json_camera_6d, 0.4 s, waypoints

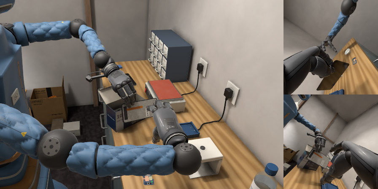R 39 95 726, -20 24 95, -7 -97 23, 88, tips 17 -6 124, 28 99 125, 6 99 125, -17 99 121. L -49 33 862, 46 87 17, -35 1 93, 0, tips 17 -41 123, 24 -54 125, 6 -53 124, -13 -42 57. Camera 1438, 3 -86 -51
{"right": {"position": [0.039, 0.095, 0.726], "rotation": [-0.977, 0.023, -0.210, -0.073, -0.970, 0.233], "gripper": 0.088, "thumb": [0.017, -0.006, 0.124], "index": [0.028, 0.099, 0.125], "middle": [0.006, 0.099, 0.125], "ring": [-0.017, 0.099, 0.121]}, "left": {"position": [-0.049, 0.033, 0.862], "rotation": [-0.811, 0.494, -0.312, -0.355, 0.008, 0.935], "gripper": 0.000, "thumb": [0.017, -0.041, 0.123], "index": [0.024, -0.054, 0.125], "middle": [0.006, -0.053, 0.124], "ring": [-0.013, -0.042, 0.057]}}

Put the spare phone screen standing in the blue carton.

{"right": {"position": [0.039, 0.096, 0.724], "rotation": [-0.977, 0.024, -0.213, -0.075, -0.969, 0.236], "gripper": 0.088, "thumb": [0.017, -0.006, 0.124], "index": [0.028, 0.099, 0.125], "middle": [0.006, 0.099, 0.125], "ring": [-0.017, 0.099, 0.121]}, "left": {"position": [-0.057, 0.006, 0.886], "rotation": [-0.707, 0.587, -0.394, -0.640, -0.295, 0.709], "gripper": 0.000, "thumb": [0.019, -0.057, 0.116], "index": [0.023, -0.045, 0.121], "middle": [0.006, -0.046, 0.121], "ring": [-0.013, -0.041, 0.057]}}
